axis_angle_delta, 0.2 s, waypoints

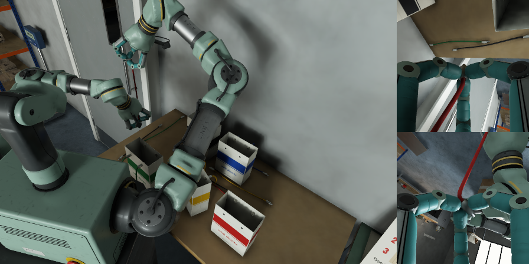R 496 32 1389, 8 57 -82, -100 1 -10, 9, tips 0 -12 131, 13 9 133, -10 2 130. L 514 18 1114, 46 -15 -88, -84 26 -48, 7, tips 0 12 132, 10 -5 131, -10 -5 131. Base. Camera -229 -338 1801, 73 11 -68, 20 -98 6

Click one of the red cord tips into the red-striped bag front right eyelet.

right position: 0.1 -0.5 -0.7; gripper: 0.0; thumb: 0.0 0.3 -0.1; index: -0.8 -0.6 -0.5; middle: 0.6 0.1 -0.3
left gripper: 0.0; thumb: 0.0 -1.6 -1.3; index: -2.0 1.1 -1.8; middle: 2.1 1.1 -2.0
base: 0.0 0.0 0.0
